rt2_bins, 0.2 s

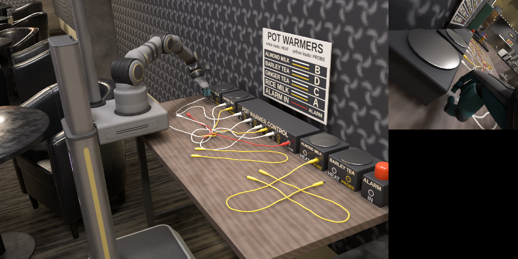R 496 234 844, 9 -1 -100, -7 -100 0, 1, tips 14 28 90, 16 46 92, 5 38 53. Base. Camera -293 -1512 1513, 34 85 -40, 91 -40 -7

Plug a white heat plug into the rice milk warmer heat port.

0 129 128 128 128 128 128 255 128 128 128 128 128 128 128 128 128 128 128 128
